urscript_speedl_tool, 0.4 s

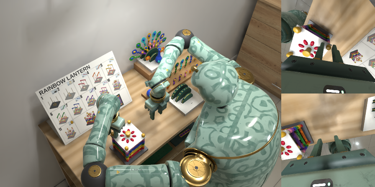R 74 1034 764, 0 100 0, 74 0 67, 40. L -122 1031 655, 0 100 -1, -88 0 47, 26. Base. Camera 1166, 0 76 65, 100 0 0

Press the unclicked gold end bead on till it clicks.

speedl(in_tool([0.000, 0.000, 0.000, 0.00, 0.00, 0.00]), a=5) # right
rq_move(162) # right
speedl(in_tool([-0.001, 0.002, 0.000, 0.00, 0.00, 0.00]), a=5) # left
rq_move(255) # left
set_base([0.000, 0.000, 0.000])
